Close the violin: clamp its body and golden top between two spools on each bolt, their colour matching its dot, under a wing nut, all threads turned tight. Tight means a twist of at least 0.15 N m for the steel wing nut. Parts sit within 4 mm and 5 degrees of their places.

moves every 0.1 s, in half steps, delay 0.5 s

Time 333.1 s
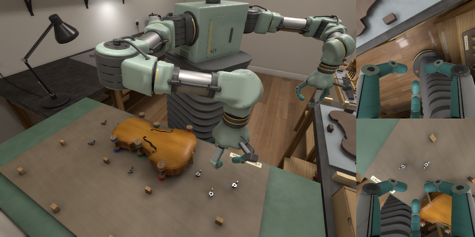C538 R534607335500600500403500526038t500473633i523513633m477513632e465539350 L645610417500600500460500409038t500527633i523486633m477487633e674546481

B500500495
B500500487
B499499477
B499499468
B499498459
B499498451
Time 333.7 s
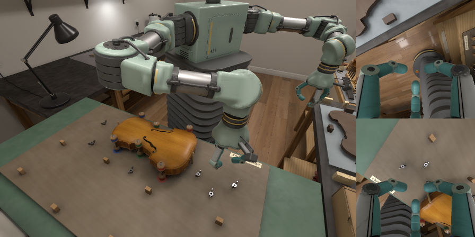C538 R533607335500600500403500526038t500473633i523513633m477513632e465539350 L645610417500600500459500409038t500527633i523486633m477487633e674546481

B498498443
B498498436
B498498430
B498497425
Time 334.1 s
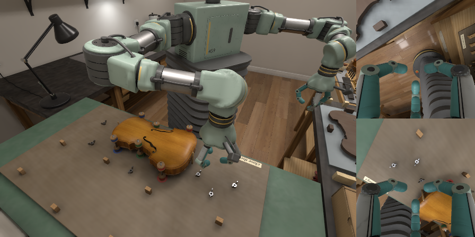C538 R523607336500600500406500533038t500473633i523513633m477513632e457539354 L641610409500600500453500412038t500527633i523486633m477487633e673546473

B498497421
B498497418
B498498416
B498497415
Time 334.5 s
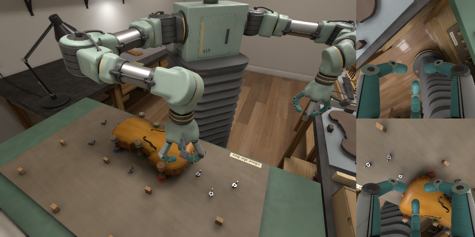C538 R498607340500600500413500549038t500473633i523513633m477513632e438539368 L626610391500600500438500421038t500527633i523486633m477487633e670546450

B498497416
B498497418
B498497420
B498497424
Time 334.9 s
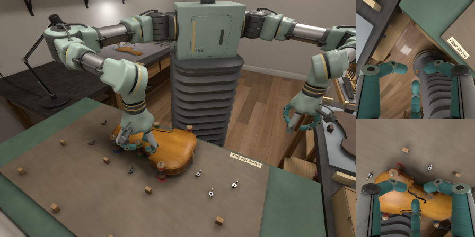C538 R466607352500600500426500568038t500473633i523513633m477513632e414539393 L603610372500600500422500438038t500527633i523486633m477487633e660546420

B498498429
B498498434
B498498441
B499498448
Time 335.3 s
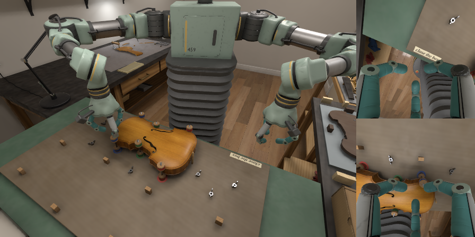C538 R436607372500600500445500584038t500473633i523513633m477513632e396539424 L574610358500600500409500459038t500527633i523486633m477487633e641546391

B499499457
B499499465
B499499474
B500499484
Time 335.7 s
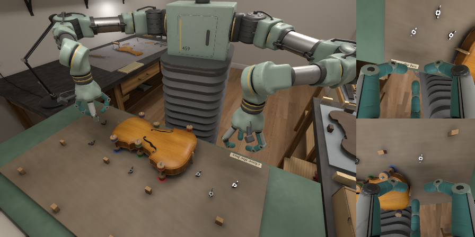C538 R416607394500600500463500593038t500473633i523513633m477513632e387539454 L548610352500600500402501478038t500527633i523486633m477487633e619546370

B500500493
hold
hold
hold
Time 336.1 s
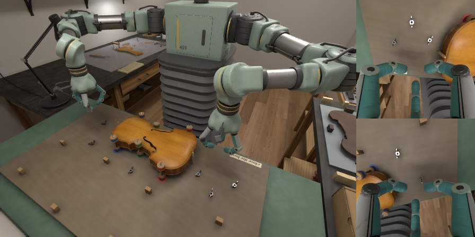C538 R406607408500600500475500597038t500473633i523513633m477513632e385539474 L532610351501600500401501490038t500527633i523486633m477487633e604546359

hold
hold
R503504505500488500500t500502500i499500500 L499498494500494500500t500499500m501500500
R506514510500472500500m501500500 L498500480500486500500t500496498i497502498m504502498
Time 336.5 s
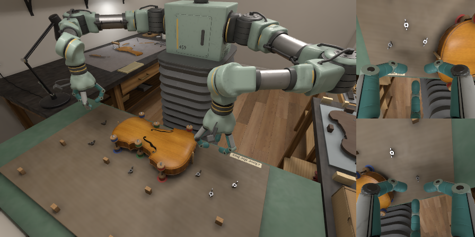C538 R405607411500600500477500597038t500473633i523513633m477513632e385539478 L530610351500600500400500492038t500527633i523486633m477487633e600546357

R510536522502442499500 L495508456498468501500t500499500i500501500m501500500
R516556530502418499500 L490522432498452501500t500499500i499501500
R518574534500410500500 L486548409498436501500i500500501m499500501
R516582530500414500500 L484572398500428500500
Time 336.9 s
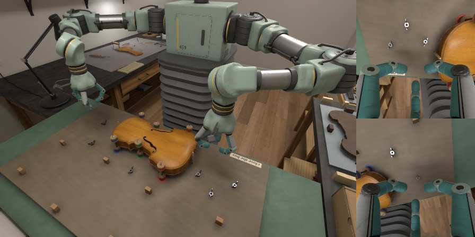C538 R405607411500600500476500597038t500473633i523513633m477513632e385539478 L530610351500600500400500492038t500527633i523486633m477487633e600546357

R512576525499436498500 L485582404500432500500
R507564517499456498500 L491578422500442500500
R506544510 L495558445498460501500
R504526507498488501500 L497536467498476501500
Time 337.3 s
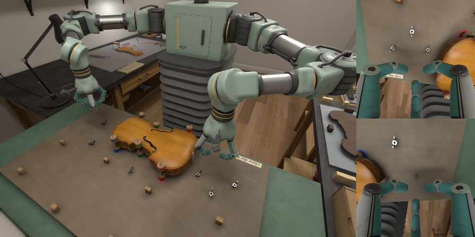C538 R407613414500600500448500585035t500475633i522513632m478513632e385540479 L529612344500600500403500475035t500525632i522488632m478487633e599547357

L500518484498488501500
hold
R501500502500500500500
hold
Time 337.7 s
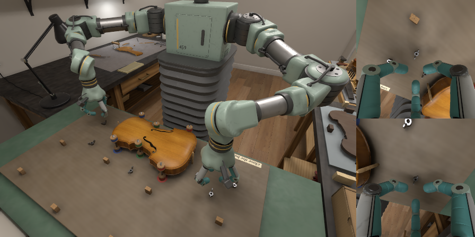C538 R408625417500600500422500563035t500475633i522513632m478513632e385545480 L526624329500600501418501443035t500525633i522488633m478487633e592555356

hold
L501498502
hold
hold
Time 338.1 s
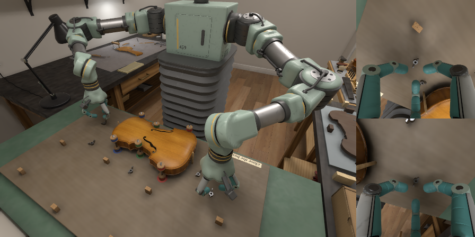C538 R409628418500600500420500560035t500475633i522513632m478513632e385547481 L526628326500600500423500436035t500525633i522488633m478487633e589558356

hold
hold
L505498501
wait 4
R501504502 L501504502
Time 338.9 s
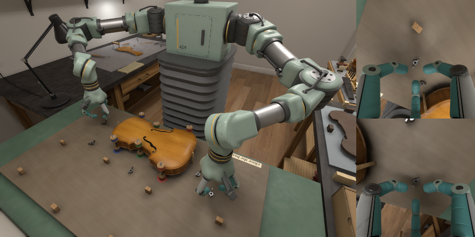C538 R408628417500600500420500560035t500475633i522513632m478513632e385547480 L526628326500600500423500436035t500525633i522488633m478487633e589558356

R501512502 L503512501
R501528502 L503528501
R501542502 L503542501500502500500
R501552502 L501554502
R501556502 L501556502
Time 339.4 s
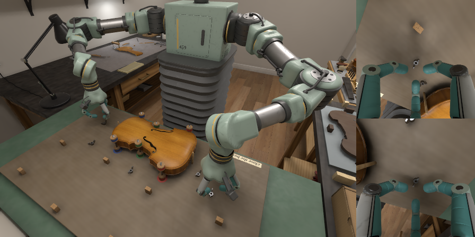C538 R408628417500600500420500560035t500475633i522513632m478513632e385547480 L526628326500600500423500436035t500525633i522488633m478487633e590558356

R501546502 L501548502
R503534501t500504500i497498500m503498500 L501534502t500496500i496502500m504502500
R501518502i496497500m504497500 Lt500495500m505502500
R501508502t500504500 Li496502500m505503500
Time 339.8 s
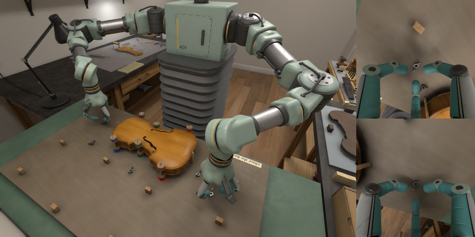C538 R408633417500600500420500560035t500475633i522513632m478513632e385549480 L527633326500600500423500437035t500525633i522488633m478487633e589560356

Rt500503500i496497500m504498500 Lt500496500i496503500m505503500
Rt500503500i496498500m504498500 Lt500497500i496503500m505503500
Rt500503500i496498500m504498500 Lt500497500i496502500m505503500
Rt500504500i496498500m504498500 Lt500497500i495502500m505503500
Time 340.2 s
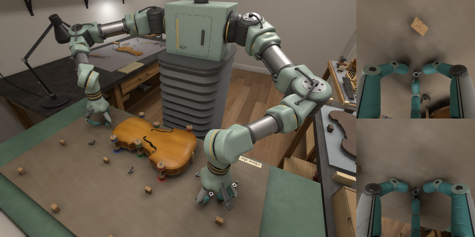C538 R408640417500600500420500560032t500476633i521513632m479512632e386553479 L527640326500600501422500437031t500524633i521488633m479488633e588564357

Rt500504500i496498500m504498500 Lt500496500i495502500m505503500
Rt500504500i496498500m504498500 Lt500496500i495503500m505503500
Rt500504500i496498500m504497500 Lt500495500i500500499m501500500
Rt500504500i496497500m504497500 Lt500500499i498501498m502501498
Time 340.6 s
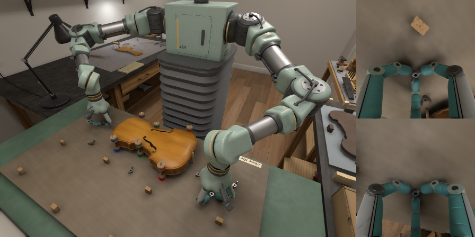C538 R408641417500600500420500560023t500480633i516510632m483510632e386554478 L527641326500600500422500437020t500519633i516491633m485491633e588565357

Rt500499500i500499500m502499500 Lt500499498i495503496m505502496
Rt500501498i498498498m502499498
Rt500503497i496497496m504497496 L501498502t500497498i494503497m505502497
R501498502i496497497m503498497 L501496502t500498499
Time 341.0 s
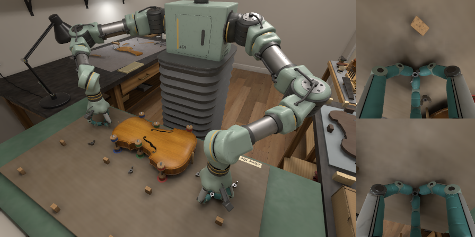C538 R408641417500600500420500560014t500484633i512507632m488508632e386554478 L527641326500600500422500437012t500515633i513493634m489494634e588565357

R501484502m503498498 L501484502i496502498m503501498
R504464502500498500500 L502464503498498501500m503501499
R505430501500488500500 L498430504498486501500
R513400502500472500500 L492400507500468500500
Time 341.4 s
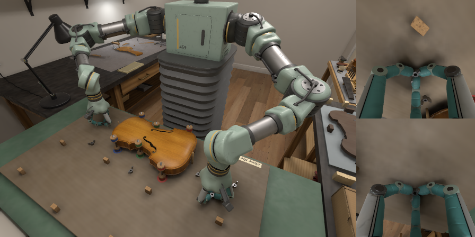C538 R408641417500600500420500560011t500485632i511507632m489507632e386554478 L527641326500600500422500437010t500514632i512493632m490495632e588565357

R525378499500446500500 L482378508500438500500
R541374499500420500500 L469374514500410500500
R559392498500396500500 L452392521500384500500
R577420496500382500500 L437420528500368500500i495502497m504501497
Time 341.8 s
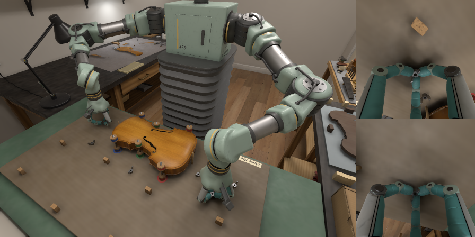C538 R408638417500600500420500560010t500485632i510506632m490506632e386553479 L527639326500600500423500437010t500514632i512493633m490495632e588564357

R595452495501372502500 L423452534502358499500i495503497
R605476494500368500500e521460425 L412474536501354502500t500498499i494503497m505502497
R613490494500364500500e527468412 L403490541501350502500e407542499
R617496494500364500500 L401494540500350500500e401546505
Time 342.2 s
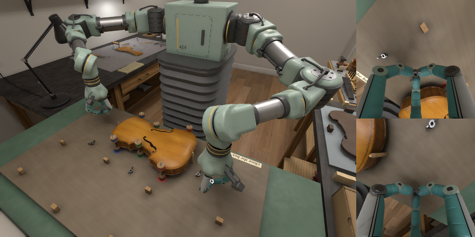C538 R412621417500600500406500534010t500485632i510506632m490506632e385544479 L523621327500600499448499415010t500514632i512493633m490495632e589557356

R615496495500366500500 L403498541500352500500m504501498
R611496495500368500500 L408498540500354500500
R600496497500370500500 L417498537500354500500e416514510
R590498498500372500500m502497499 L427498534501356502500e429490505
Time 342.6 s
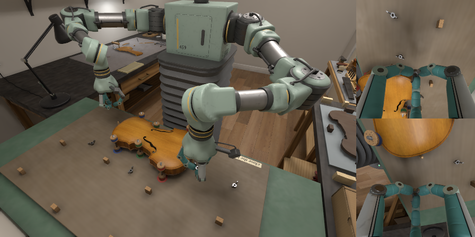C538 R427613416500600500406500466010t500485632i510506632m490506632e386536472 L511613332500600500521500402010t500514632i512493633m490496632e580556354

R572498497500384500500 L443496525499368503500e445480502
R555498498500402500500 L457496518499388503500
R537498499502430499500 L472496512498418501500
R523498500502454499500 L484498509500446500500
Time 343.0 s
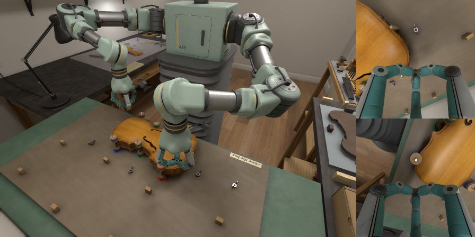C538 R444613414500600500452500412010t500485632i510506632m490506632e392531458 L496613338500600500585500447009t500514632i512493633m490496632e565563355

L492498507500470500500
R505498501499488498500 L498498504t500499499i496503497m503500498
hold
Ri498497499m503497498 L501496502500498500500
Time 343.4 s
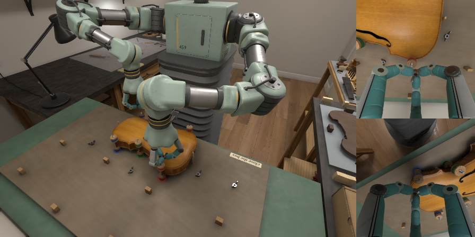C538 R455613414500600500512500401010t500485632i510506632m489506632e399527446 L487613341500600500599500513009t500514632i512493633m490496632e556561356

Lm503500499
hold
hold
R501506502 L500506500
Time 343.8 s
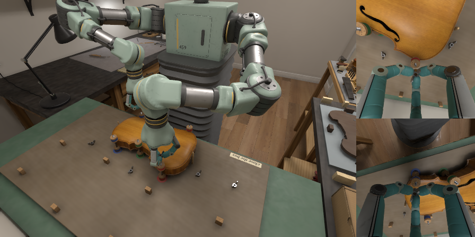C538 R457613413500600500527500404010t500485632i510506632m489506632e401526444 L485613342500600500595500530010t500515632i512494633m490496632e554562356

R502514499501500502500t500506497i494495495m505496495 L500514500t500496499i493503496m505502497
R502522499t500509495i490492492m509494492 L500522500t500494497i490505493m508504494
R502524499i490492491m510493492 L502524499
R501524502498508501500t500509495i490492492 L503524501500508500500
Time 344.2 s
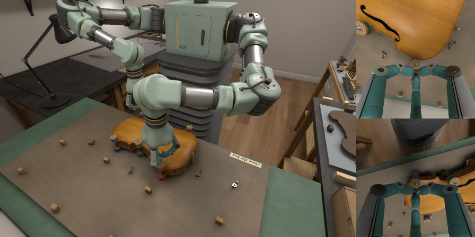C538 R457613413501600500527500404010t500485632i511506632m490506632e400526444 L485613342500600500595500531010t500515632i512494633m490495632e554562356

R501520502498518501500 L501520502500518500500
R501514502498542501500 L500516504500540500500m508503495
R501510502500564500500 L499510503498564501500i491506493e497482495
R501508502500590500500 L499508503500590500500e500470493
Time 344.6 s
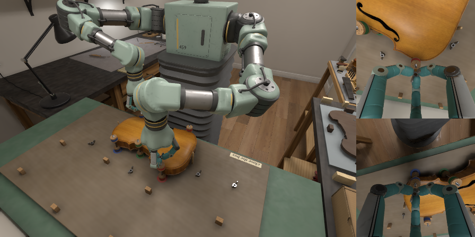C538 R457615413500600500527500404008t500486632i510506631m490505631e401527443 L485615342500600500595500531009t500514632i512494632m491496632e553563357

R499508503500610500500 L501506502500610500500e498468492
R499508503500622500500 L500506504500620500500i490506493
R499508503500620500500 L500506504500620500500t500494496i489507492m509504494
R500506504500590500500 L500502504500588500500t500493495i487507491m510505493
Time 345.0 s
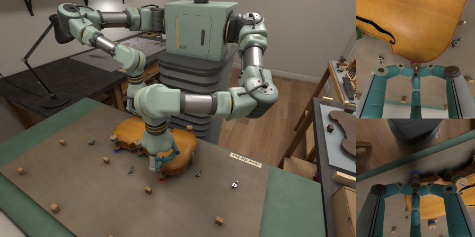C538 R457619413500600500515500401008t500486632i510505631m491505631e401530442 L485619342500600500598500519008t500514632i512494632m491496632e553565357

L502500503500552500500t500492495i487507490m511505492
hold
hold
hold
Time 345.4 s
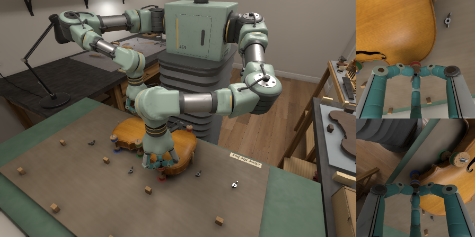C538 R457620413500600500459500409008t500486632i510505631m491505631e399536444 L484621342500600500593500462008t500514632i512494632m491496631e554561356

hold
R502498503500544500500t500511493i488491490m511492491 L502498503500546500500t500491494i485509488m513505490
R502498503500590500500t500514490i484489485m515489486 L502498503500592500500t500487491i481511484m517507486
R502498503500628500500i483489485 L502498503498630501500i481512483m518508485
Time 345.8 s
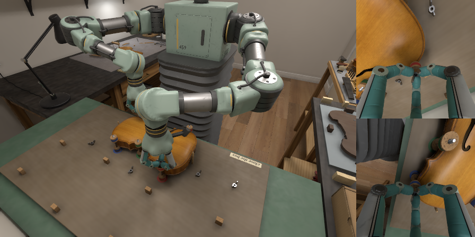C538 R457621413500600500433500426008t500486632i510505632m491506631e398541445 L484621342500600500577500436008t500514632i511494632m491497632e554558356

R502498503500644500500t500514490m516489486 L502498503498644501500
R502498503500650500500 L503498505498648501500
R502498503500652500500 L503498505500650500500
R504498502500652500500e501558513 L505498504500652500500
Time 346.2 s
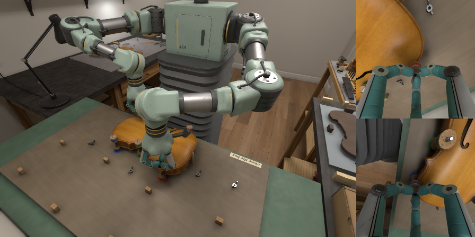C538 R457621413500600500426500433008t500486632i510505632m491506631e398541445 L484621342500600500570500429008t500513632i511494632m491497632e554558355

R504498502500652500500 L504498502500652500500
R504498502500652500500 L504498502498652501500
R504498502498652501500 L504498502498652501500
R504498502500652500500 L505498501498652501500
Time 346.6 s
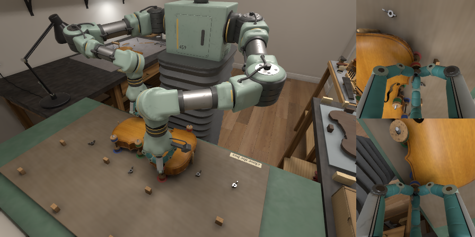C538 R456621413500600500400500503008t500486632i510505631m491506631e397548447 L484621343500600500501500400008t500513632i512494632m491496632e554554355

R504498502500652500500 L504498500500652500500
R503498501500652500500e513560511 L504498500500652500500
R503498501500652500500 L504498500500652500500
R503498501500650500500e513542506 L503498498498652501500
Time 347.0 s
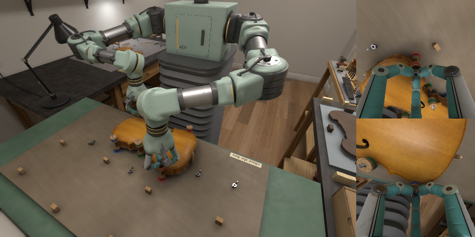C538 R457621414500600500434500575008t500486632i510505632m491506631e397557450 L485621343500600500428500431008t500513632i512494632m491496631e554549354

R503498501500650500500e508522502 L502498499498652501500
R502498499500650500500e503504498 L502498499500652500500
R502498499500652500500e503504498 L502498499499652498500
R500498500500652500500e502502499 L501498497499652498500
